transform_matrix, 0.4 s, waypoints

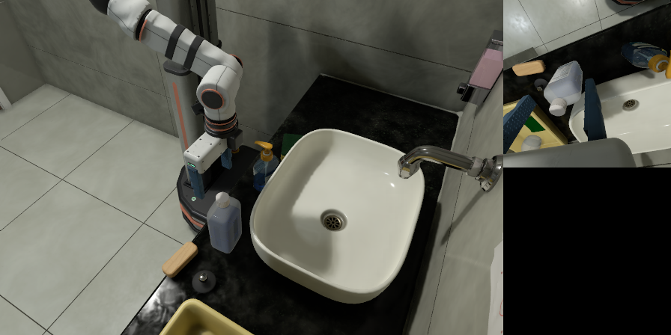R 312 -451 935, 0 1 -100, 5 100 1, 91. Camera 636 -900 1534, -33 58 -74, 87 49 0
matrix: -0.999 0.051 0.002 0.312 0.052 0.999 0.008 -0.451 -0.002 0.008 -1.000 0.935; gripper: 0.091

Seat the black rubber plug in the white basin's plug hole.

matrix: -0.981 0.104 0.165 0.348 0.109 0.994 0.022 -0.527 -0.162 0.040 -0.986 0.960; gripper: 0.044
